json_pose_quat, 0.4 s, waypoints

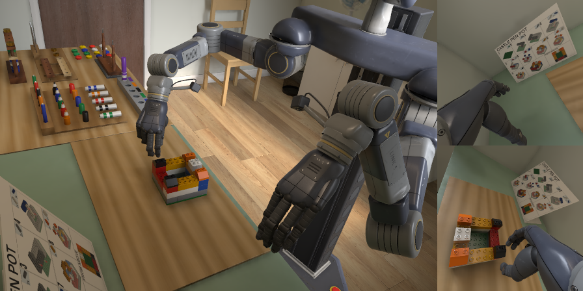R 474 -310 125, -5 -2 -100, 76 65 -5, 37, tips 15 21 124, 23 73 126, 6 73 125, -10 40 66, -22 38 59. L 547 186 288, 0 0 -100, -100 0 0, 96, tips 15 12 123, 21 -106 124, 4 -106 125, -13 -107 122, -28 -104 102. Base. Camera 962 393 718, -61 -57 -55, -74 66 12
{"right": {"position": [0.474, -0.310, 0.125], "rotation": [0.018, -0.417, -0.908, 0.022], "gripper": 0.037, "thumb": [0.015, 0.021, 0.124], "index": [0.023, 0.073, 0.126], "middle": [0.006, 0.073, 0.125], "ring": [-0.010, 0.040, 0.066], "little": [-0.022, 0.038, 0.059]}, "left": {"position": [0.547, 0.186, 0.288], "rotation": [0.000, 0.707, -0.707, -0.001], "gripper": 0.096, "thumb": [0.015, 0.012, 0.123], "index": [0.021, -0.106, 0.124], "middle": [0.004, -0.106, 0.125], "ring": [-0.013, -0.107, 0.122], "little": [-0.028, -0.104, 0.102]}, "base": [0.000, 0.000, 0.000]}

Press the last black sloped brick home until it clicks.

{"right": {"position": [0.472, -0.317, 0.120], "rotation": [0.009, -0.161, -0.986, 0.041], "thumb": [0.015, 0.020, 0.124], "little": [-0.021, 0.039, 0.058]}, "left": {"rotation": [0.001, 0.707, -0.707, -0.001]}}
